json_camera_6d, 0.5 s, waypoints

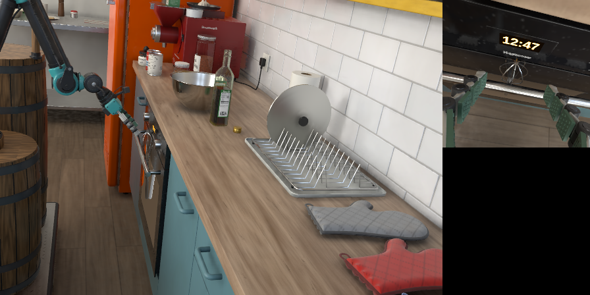R -357 -81 1938, 57 68 46, 27 37 -89, 84. Camera 1469, 13 -93 -35
{"arm": {"position": [-0.357, -0.081, 1.938], "rotation": [0.774, -0.632, -0.035, 0.266, 0.375, -0.888], "gripper": 0.084}}

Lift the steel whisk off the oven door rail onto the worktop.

{"arm": {"position": [-0.319, -0.036, 1.971], "rotation": [0.776, -0.630, -0.034, 0.266, 0.375, -0.888], "gripper": 0.076}}
